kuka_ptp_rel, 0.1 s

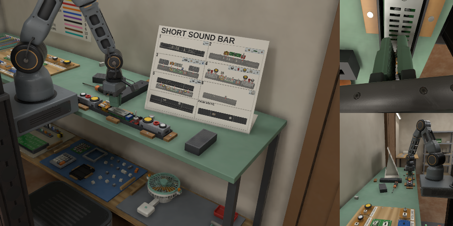R joints 44 22 137 0 22 30, 280 -215 57, 0 0 -100, -96 -27 0, 7. Torso joints 483. Base. Camera -635 -1152 695, 72 52 -46, 60 -80 4

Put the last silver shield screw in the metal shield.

PTP_REL {A1 -0.08, A2 0.25, A3 0.07, A4 -0.01, A5 -0.33, A6 0.09}
GRIP(0.0)
